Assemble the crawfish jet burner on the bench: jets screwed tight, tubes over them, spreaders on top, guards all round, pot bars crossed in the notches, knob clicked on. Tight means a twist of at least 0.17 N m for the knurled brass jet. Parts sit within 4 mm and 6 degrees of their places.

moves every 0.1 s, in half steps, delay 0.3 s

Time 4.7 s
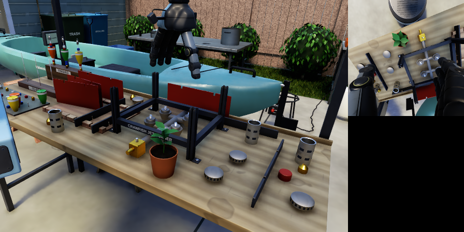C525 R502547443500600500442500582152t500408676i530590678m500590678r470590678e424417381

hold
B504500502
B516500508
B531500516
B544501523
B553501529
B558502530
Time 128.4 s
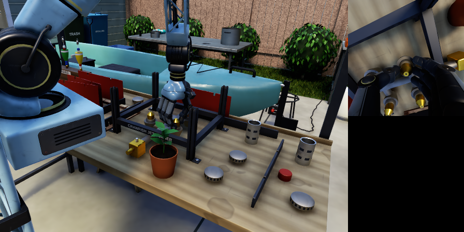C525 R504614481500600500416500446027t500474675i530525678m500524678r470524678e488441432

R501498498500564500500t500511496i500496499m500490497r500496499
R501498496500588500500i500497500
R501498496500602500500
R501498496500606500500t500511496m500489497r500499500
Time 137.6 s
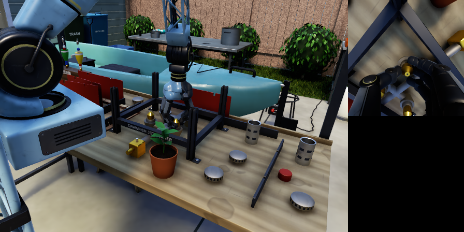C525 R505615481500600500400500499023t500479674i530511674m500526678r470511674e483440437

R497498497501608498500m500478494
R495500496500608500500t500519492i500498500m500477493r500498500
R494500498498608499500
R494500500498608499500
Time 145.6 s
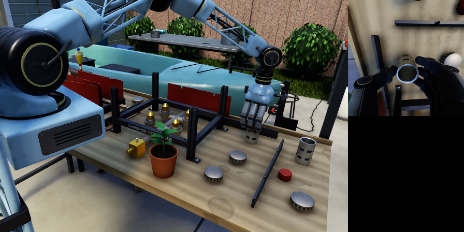C525 R586616481497600496441495419047t500467675i530530677m500538678r470530677e485492483

Rt500511498i500497500m500485498r500497500
Rm500485497
R500498500i500498500r500498500
R498492499
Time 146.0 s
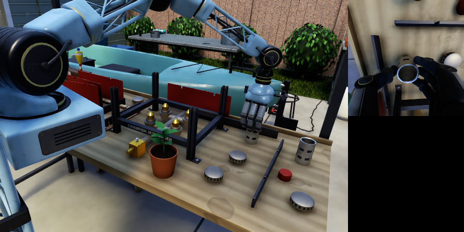C525 R586616481498600496441495419046t500468675i530525677m500538679r470525677e485492483

R495478502
R487462506t500512497i500499500m500483497r500498500
R477446510e467466507
R467432513e459458508
R459420517
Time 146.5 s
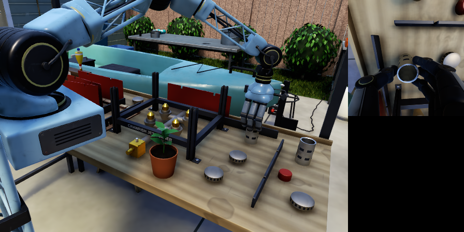C525 R586613481498600496441495419046t500468676i530524677m500538679r470524677e483489483

R452414518
R445412520
R445412522
R445412522e437446497
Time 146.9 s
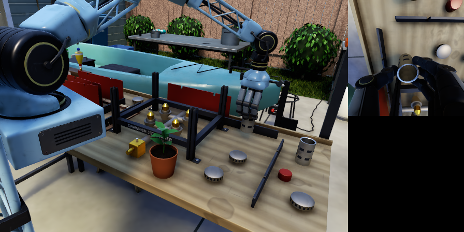C525 R578598484498600496441496419046t500469676i530524677m500538679r470524677e473477484

R445412520e436450495
R442418523e436452493
R439428524
R434450526
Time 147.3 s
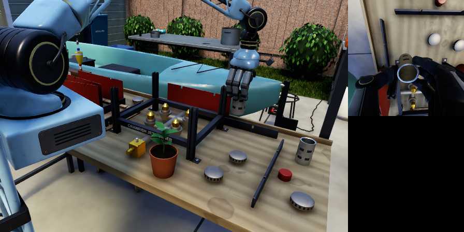C525 R565577490498600496441496419046t500469676i530524677m500538679r470524677e458465483

R430474527
R425502529
R421524532
R417542533
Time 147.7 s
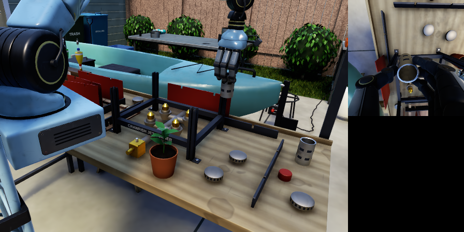C525 R553567495498600496441496419046t500469676i530524677m500538679r470524677e444456481

R420552531499500502500e446510518
R425556527
R435556524
R450548519
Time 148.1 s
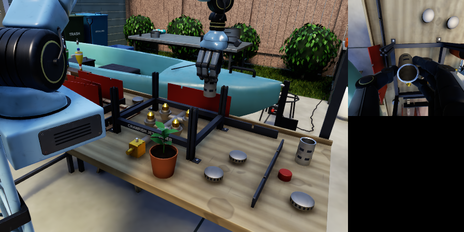C525 R536573501498600496441496419046t500469676i530524677m500538679r470524677e432455484

R463540514
R478528507
R490518503
R497506501t500512497i500499500m500482496
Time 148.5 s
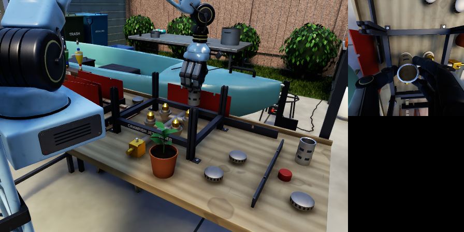C525 R523585507498600496441495419046t500469676i530524677m500538679r470524677e426458487

hold
hold
hold
R500502500
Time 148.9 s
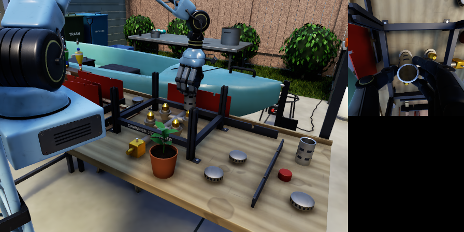C525 R521588507498600496441495419046t500469676i530523677m500538679r470524677e425459487

R500508500497500501500
R500516500496500500500
R502522501496500500500
R500528500
R500528500
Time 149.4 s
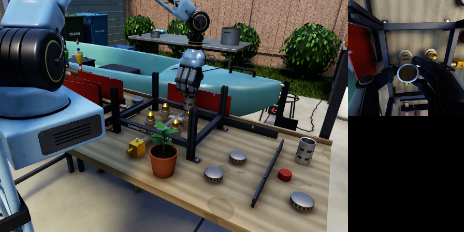C525 R521590507497600494441494419046t500469676i530523677m500538679r470524677e426461489

R498528499
R500526500t500509498m500486497r500499500
R500522500t500503499m500495499r500499500
R500516500t500499500i500501500m500501500r500501500
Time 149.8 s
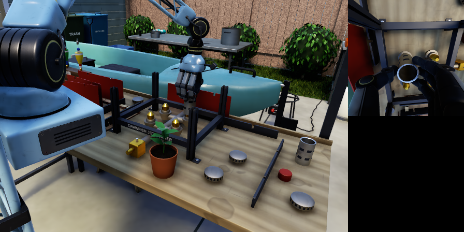C525 R521596507497600493441493420046t500469676i530523677m500538679r470524677e427465491

R498510499
R501506498i500502500m500501500r500502500e498508506
Rt500499500i500502500
Rt500497500i500504500m500503500r500504500
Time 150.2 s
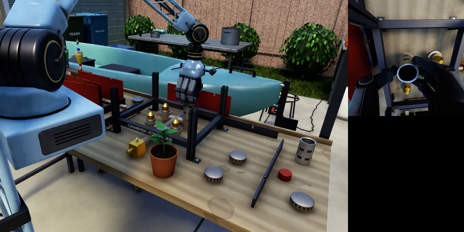C525 R521601508497600493441493419050t500467676i530524677m500540679r470525677e428467492

Rt500496500m500504500r500504500
Ri500503500m500503500
Rt500499500i500505501m500499500r500505501
Rt500496500i500509501m500501499r500508501
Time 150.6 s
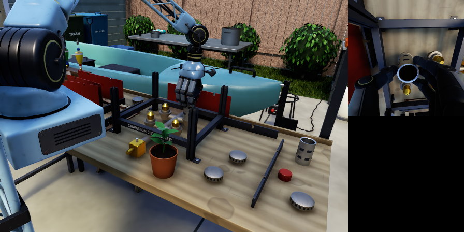C525 R521601507497600493441493419053t500465676i530527677m500541679r470527677e428467493

R500500500t500493500i500512501m500504499r500511501
R500492500m500503499
R500480500
R503460497500498500500m500499500
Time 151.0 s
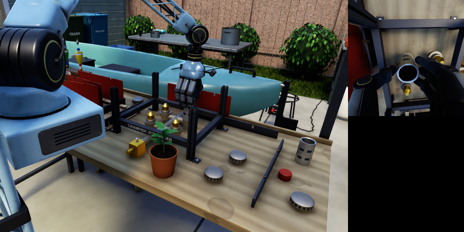C525 R521601507497600493441493420060t500461676i530536678m500544679r470536678e428467493

R509446493500496500500t500498500i500502500m500499500r500502500
R523436485500492500500m500498500
R536432477500486500500m500498500
R555432468502480501500m500498500r500501500
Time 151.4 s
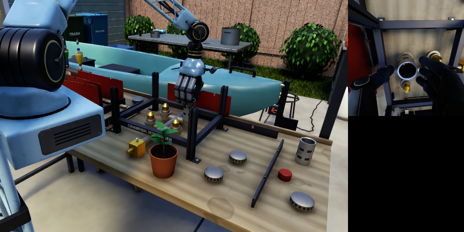C525 R522594507497600494442493419065t500457676i530541678m500545678r470541678e427463490

R570438458502474501500e545474472
R580450453502470501500
R585462451500468500500
R588474448500468500500
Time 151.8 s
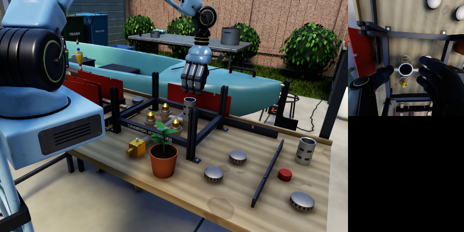C525 R530581501498600494452494412064t500456676i530542678m500543678r470542678e433456484

R589488446502468501500
R591504447502466501500
R591518447503466499500
R591528447501466498500e581524484
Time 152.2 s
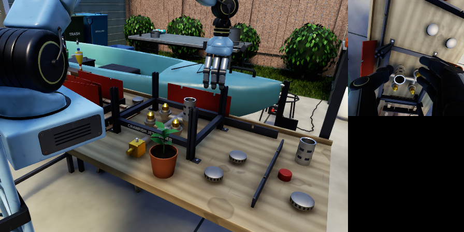C525 R549574491498600494474494404064t500456676i530542678m500543678r470542678e449454478

R589532446501468498500e581530484
R589536446501468498500e581530477
R589536446503466499500e583530472
R591534447503466499500
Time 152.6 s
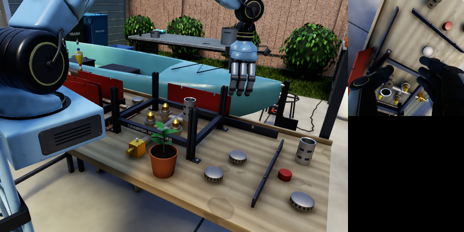C525 R568578479499600494500494400064t500456676i530542678m500543678r470542678e467459474

R590536449501468498500
R588536448501468498500
R589536446501468496500
R590536444501466496500
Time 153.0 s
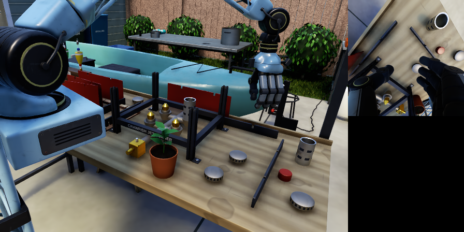C525 R590587466500600495528495404064t500456676i530542678m500543678r470542678e485466467

R588536448501466498500
R582538452501470498500
R575540456501474498500e562554461
R560536465501478498500e548550469
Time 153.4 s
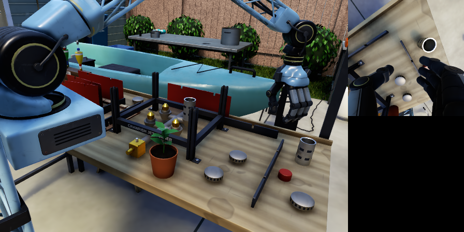C525 R607594455502600495549495413064t500456676i530542678m500543678r470542678e503476457

R544532474501484498500
R527524487501490498500
R511516494
R503508499501498498500
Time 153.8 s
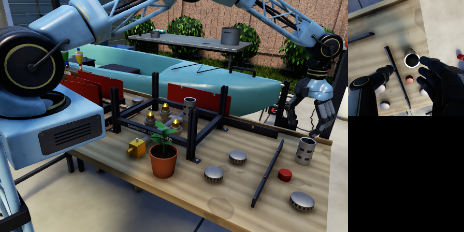C525 R622602447502600496564495423064t500456676i530542678m500543678r470542678e514487450

R500502500
hold
hold
R500506500
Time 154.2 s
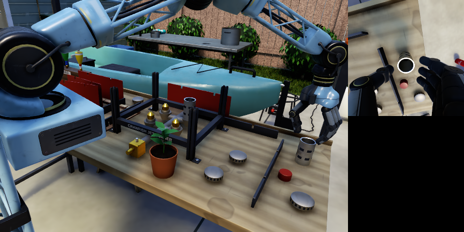C525 R624605445503600496567495426064t500456676i530542678m500543678r470542678e516489449

R500514500
R500526500
R500534500t500502500i500499500m500498500r500498500
R500538500t500505500i500495500m500495500r500495500
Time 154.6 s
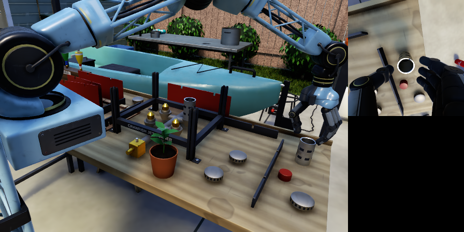C525 R624607445503600496567495426064t500456676i530542678m500543678r470542678e516489449

R500536500m500495500r500495500
R500526500t500505500i500495500m500495500r500495500
R500514500t500502500i500499500m500499500r500499500
Rt500506499i500497500m500497499r500497499
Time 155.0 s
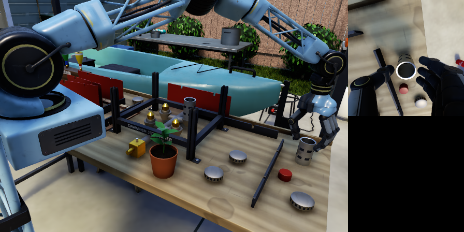C525 R624614445503600496567495426057t500459676i530539678m500539678r470538678e518494449

R498500499t500502500m500497500r500498500
Rt500505499m500497500r500497500
Rt500499500m500498500r500499500
R500500500t500500501i500499500m500499500r500499500
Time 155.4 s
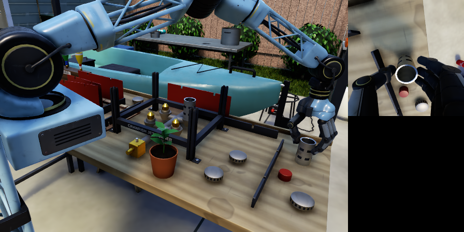C525 R624616445503600496567495426050t500463676i530536678m500536678r470535678e518495449

Ri500495500r500496500
Rr500495500
Ri500495500r500495500
Rt500500499i500495500r500495500
Ri500495500r500495500
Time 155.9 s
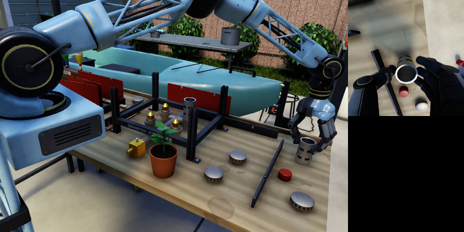C525 R624616445503600496567495426050t500463677i530531678m500536678r470530678e518495449

Ri500495500r500495500
Ri500495500r500495500
Ri500495500r500495500
Ri500495500r500495500
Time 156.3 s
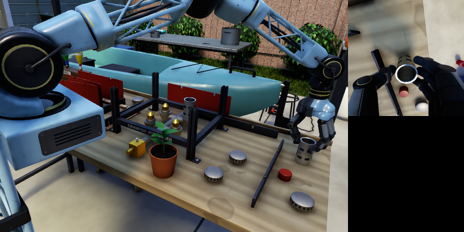C525 R624616445503600496567495426050t500463676i530525678m500536678r470524678e518495449

Ri500495500r500495500
Ri500495500r500495500
Ri500495500r500500499
Ri500495500r500501500
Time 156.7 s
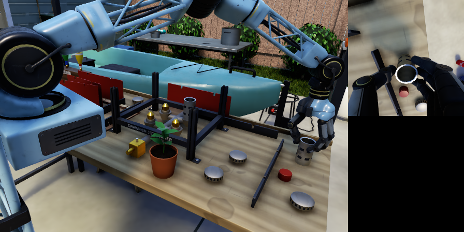C525 R624616445503600496567495426050t500463676i530520678m500536678r470520678e518495449

Ri500495500
Ri500494500
Ri500494500
Rt500500501i500493499
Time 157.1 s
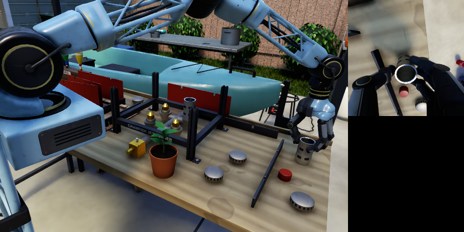C525 R624616445503600496567495426050t500462676i530516679m500536678r470520678e518495449

Rt500501500i500497499m500499500r500499500
Rt500506499i500496498m500496499r500496499
Rt500512497i500493497m500494499r500494498
Rt500515496i500491496m500493498r500493497
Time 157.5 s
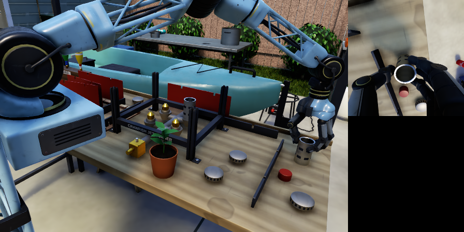C525 R624616445503600496567495426051t500461676i530513679m500535678r470520678e518494449

Rt500512497i500492497m500495499r500495498
Rt500509498i500493497m500497499r500497499
hold
hold
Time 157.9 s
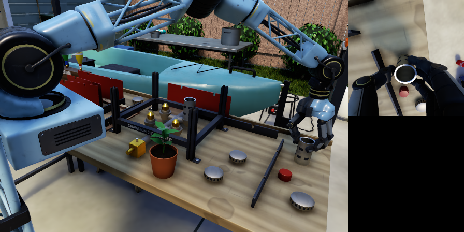C525 R624616445503600496567495426047t500463675i530512679m500533678r470517677e518495449

R500496500
R497488501
R492476503t500510498m500496499
R481462506t500511498i500492497m500495499r500496499
R467448509t500512497m500494499
R451440516t500513497i500491496r500495498
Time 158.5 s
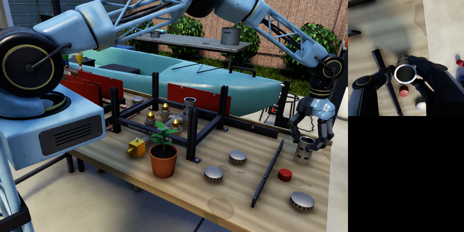C525 R624614445503600496567495426047t500463676i530513679m500533678r470517677e517493449

R432444521t500514497i500490496m500493499r500494498e444432530
R418450524
R408460529
R401468529
